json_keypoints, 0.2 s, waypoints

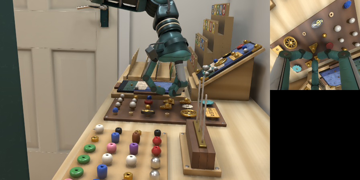R 283 -172 35, 0 1 -100, 3 100 1, 17, tips 0 -17 136, 14 8 136, -14 8 136. Base. Camera -111 -777 248, 42 86 -27, 90 -44 2
{"arm": {"points": [282.8, -172.3, 155.0, 282.4, -189.9, 34.8, 283.4, -153.3, 35.1], "thumb": [0.0, -16.9, 136.2], "index": [14.2, 8.2, 136.3], "middle": [-14.3, 8.3, 136.4]}, "base": [0.0, 0.0, 0.000]}

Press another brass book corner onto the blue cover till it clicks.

{"arm": {"points": [275.6, -181.1, 150.1, 274.8, -199.6, 30.1, 275.8, -162.6, 30.1], "thumb": [0.0, -17.0, 136.2], "index": [14.2, 8.5, 136.0], "middle": [-14.2, 8.5, 136.1]}}
